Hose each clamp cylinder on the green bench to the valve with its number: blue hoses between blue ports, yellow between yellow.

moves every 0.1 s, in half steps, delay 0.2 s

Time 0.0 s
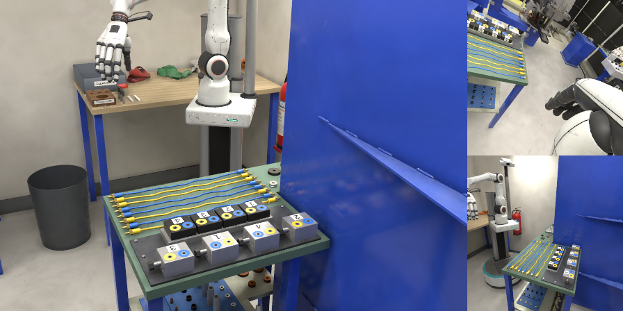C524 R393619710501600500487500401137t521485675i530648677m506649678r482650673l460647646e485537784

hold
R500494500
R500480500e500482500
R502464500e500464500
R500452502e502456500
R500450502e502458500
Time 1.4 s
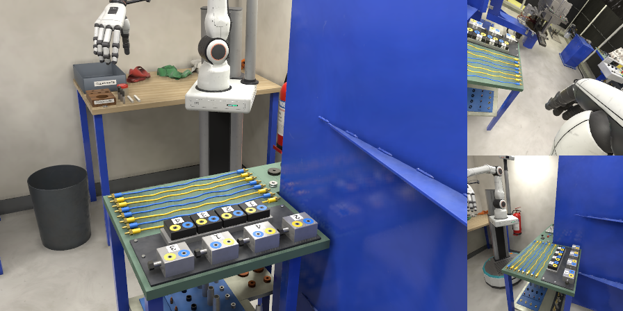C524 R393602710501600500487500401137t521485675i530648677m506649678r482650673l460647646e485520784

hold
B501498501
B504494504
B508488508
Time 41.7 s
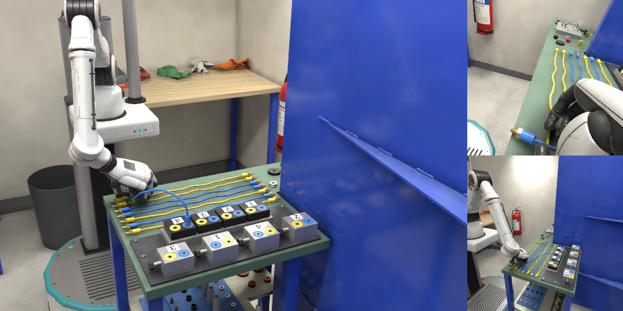C524 R422696599491594533596500527012t524543654i525591657m509562606r486557594l470556585e389550618

hold
hold
R494500506487506495500t500504500i500495500
R489502512478510490500
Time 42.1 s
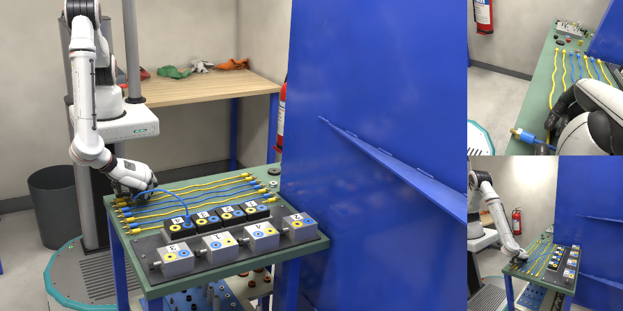C524 R422696599491594533596500527012t524543654i525591657m509562606r486557594l470556585e389550618

R490500510482508492500t500504500i500495500
R495500504t500503500i501494500
hold
Rt500502500i501494500
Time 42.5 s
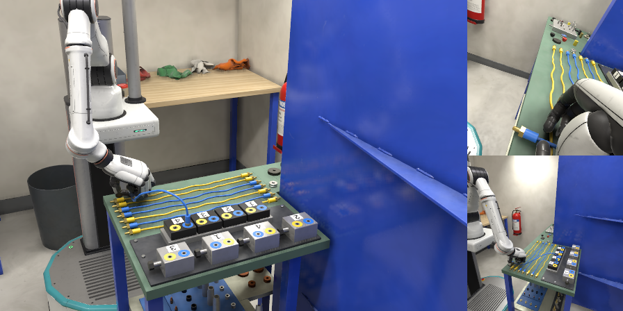C524 R421697600497597522598498522006t524547655i525586657m509562606r486557594l470556585e386545621

Rt500503500i500494500
Rt500503500i500494500
Rt500504500i501494500
Rt500504500i501494499
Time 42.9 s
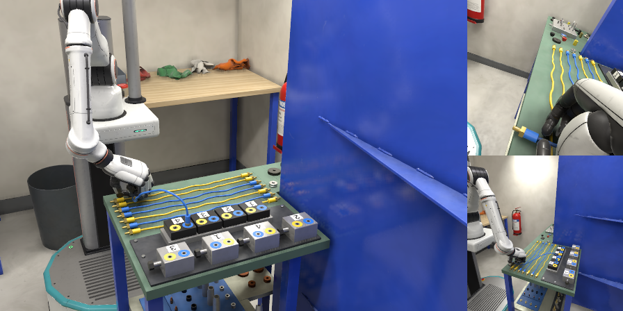C524 R421697600497597522598498522000t524549655i526580657m509562606r486557594l470556585e386545622

Rt500504500i501494499
Rt500505499
Rt500501499
Rt501511494i502489492m500500498r500500498l500500498
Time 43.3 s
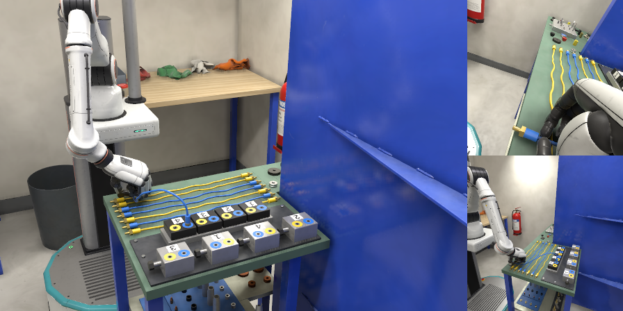C524 R421697600497597522598498522000t524553655i527574658m509562606r486557594l470556585e386545622

Rt503521489i504480486m500499495r500500496l501500496
Rt504527484i506475481r500500496
Rm500500495r500500496l501501496
Rt504526485m500500495r500500496l501501496
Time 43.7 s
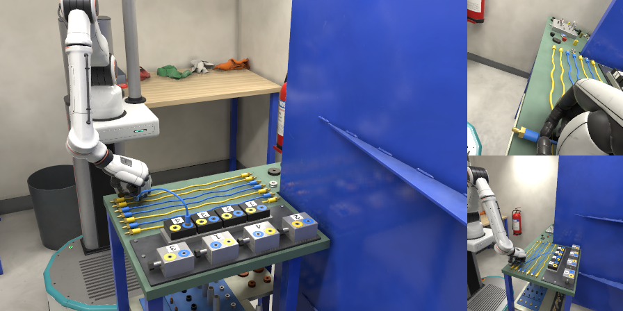C524 R421697600497597522598498522000t524554655i527573657m509562602r486557591l470556582e386545622

R499474497497500498500r500500496
R501430489489496491500m500500496r500501496l500501497
R518404492483492486500m500500496r500501496l500501497
R546404500482490483500m500500496r500501496l500501497
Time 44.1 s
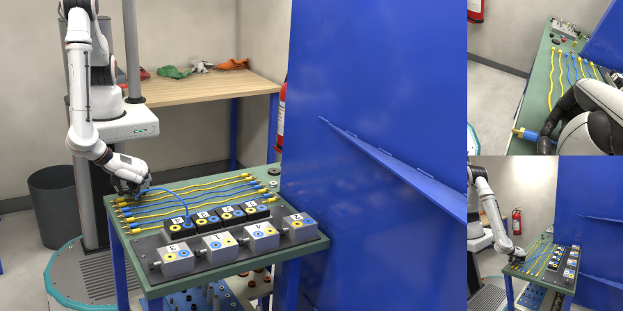C524 R421693599498598521597497522000t524554655i527573657m509561597r486557586l470557578e385544623

R570422510484488484500m500500496r499501496l500501497
R585434511484488484500m500501497l500501497
R593440511485488482500m500501497r499502498l500501498
R594446509483488481500m500502498l500501499
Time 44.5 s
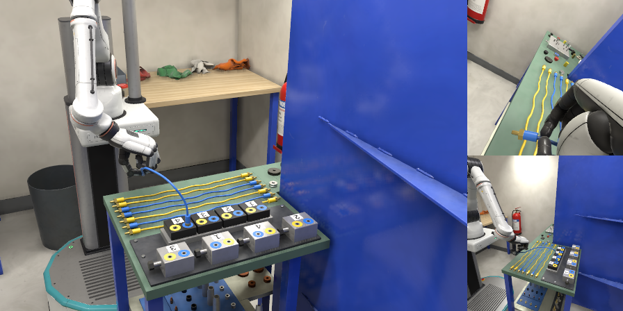C524 R433674598508599507595490531000t524554655i527573657m510562592r486558581l469558574e386532638

R595450503482490479500r500502499
R599452499482492479500r500502499
R597454491481492480500
R598456482480492479500
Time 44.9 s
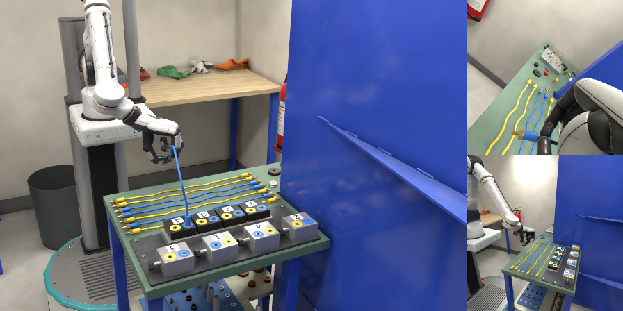C524 R454663599520598494590484540000t524554655i527573657m510564589r486560580l469559572e390528648

R596460472478494478500
R591466462477496480500
R588468451474498481500
R582472440474500481500
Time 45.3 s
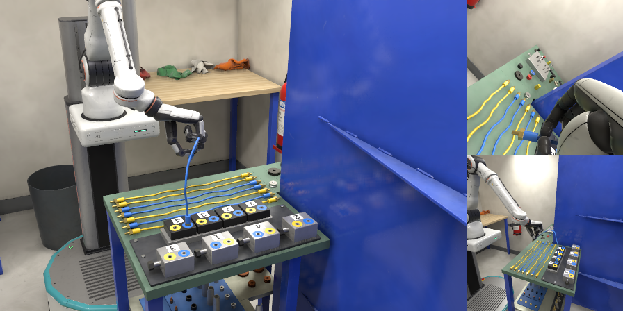C524 R475654593533592481586480547000t524554655i527573657m510564589r486561579l469560572e394527651

R576476430473502483500
R570480425472502484500
R566484420471504486500
R562488415473504487500
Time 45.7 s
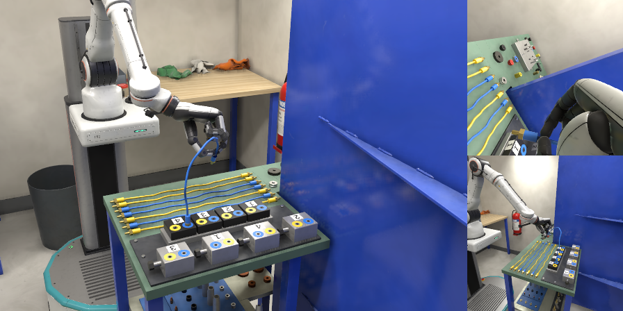C524 R493648578542583464584480551000t524554655i527573657m510564589r486561579l469560572e399530647

R557492411472506489500
R554496409469508490500
R552500408469508490500
R548504407470510492500
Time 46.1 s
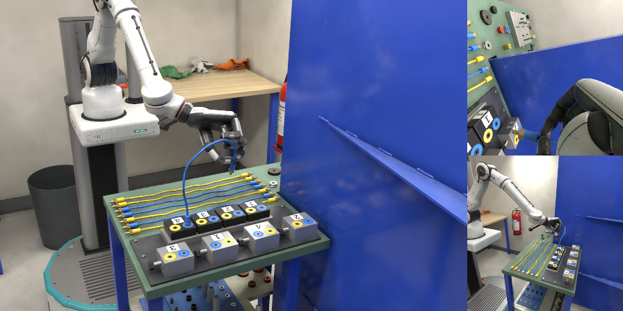C524 R507646558546571447584484552000t524554655i527573657m510564589r486561579l469560572e406536640

R547510405471510495500
R549518406471512495500
R544536414474512497500
R537558427478510499500
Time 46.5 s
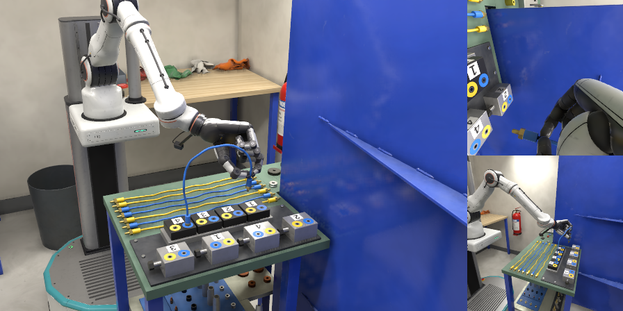C524 R516646540545559433586491550000t524554655i527573657m510564589r486561579l469560572e413545632

R524572449482508499500
R507576479488506500500
R499564502495504502500
R495548509
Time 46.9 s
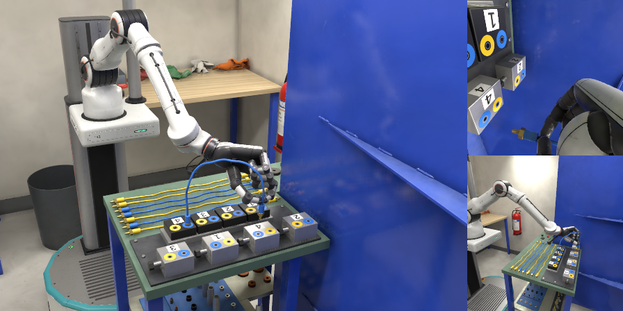C524 R524657523540548422590498544000t524554655i527573657m510564589r486561579l469560572e422560623

R496532507
hold
R498502503
hold
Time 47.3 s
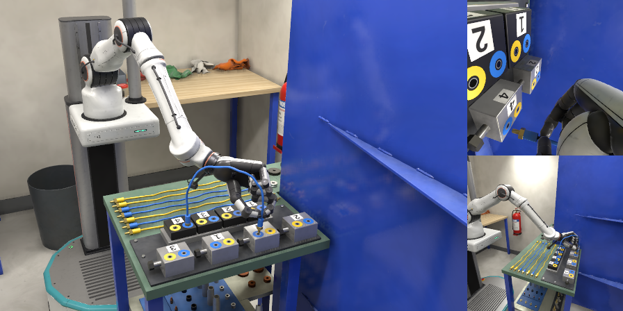C524 R524669523538547420590499543000t524554655i527573657m510564589r486561579l469560572e424565621

hold
hold
hold
R496496500
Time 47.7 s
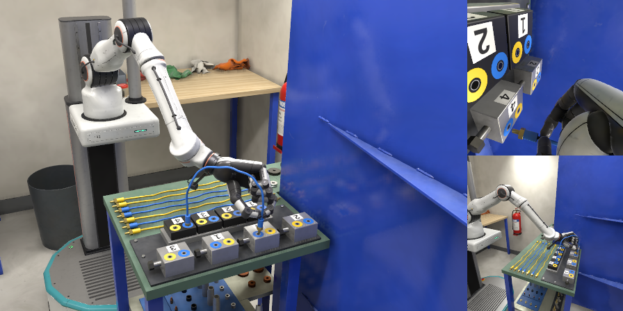C524 R524669524538547420590500543000t524554655i527573657m510564589r486561579l469560572e425566621

hold
hold
hold
hold
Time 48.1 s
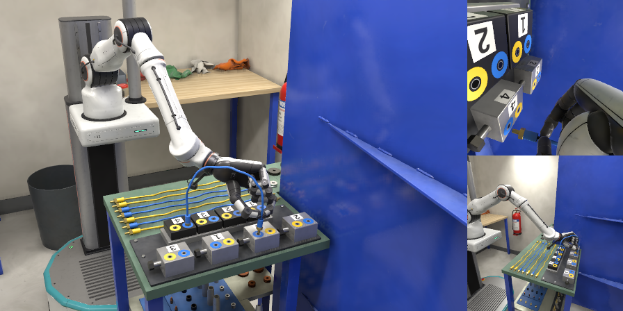C524 R524669523538547420590499543000t524554655i527573657m510564589r486561579l469560572e424566621

R496502507
R496504511
R497502510
R498498503499500502500
hold
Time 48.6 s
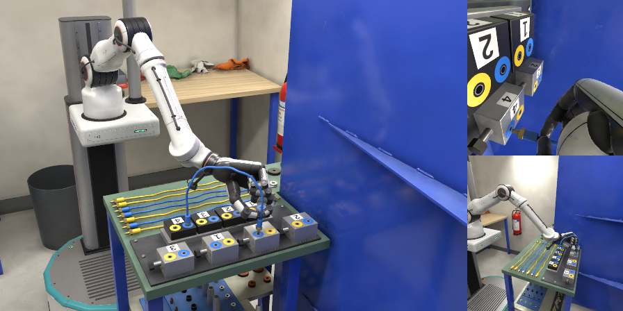C524 R524670525538547420590499543000t524554655i527573657m510564589r486561579l469560572e425565621

R499498502500500500500
hold
hold
hold
hold
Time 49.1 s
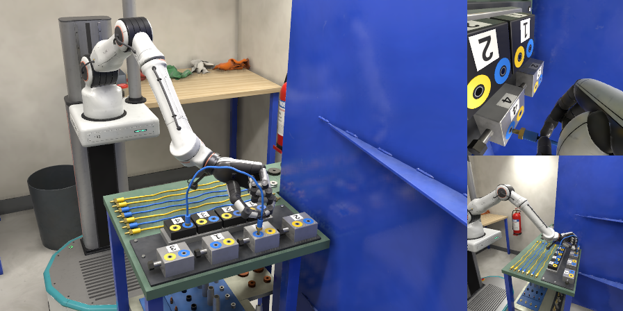C524 R524670525538547420590500543000t524554655i527573657m510564589r486561579l469560572e425565621

hold
R496502503
R496508503
R496510503
R497506501
R496504500
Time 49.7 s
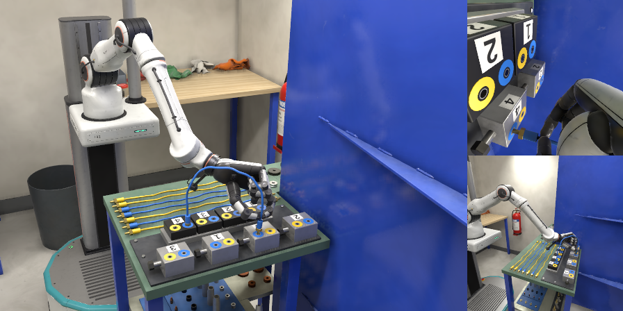C524 R524671525538547420590500543000t524554655i527573657m510564589r486561579l469560572e425566621

R495504502
R492506502
R489508503
R490508501
